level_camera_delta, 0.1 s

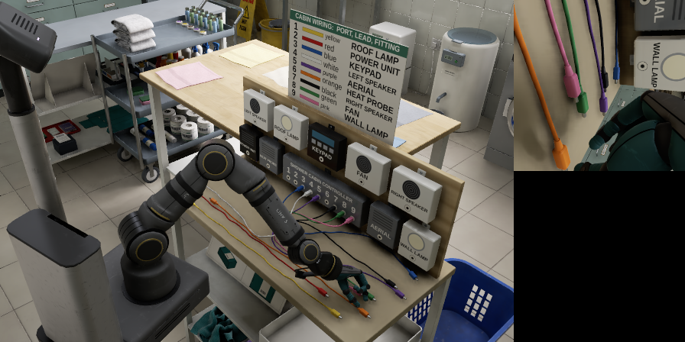R 260 1013 902, 41 76 -50, 77 0 63, 9, tips 13 24 105, 13 54 105, 6 36 63. Base. Camera 1054, 0 56 83, 100 1 0

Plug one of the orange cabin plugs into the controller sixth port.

R501506500500500500499t500500500i500500500m500500500 B500500500
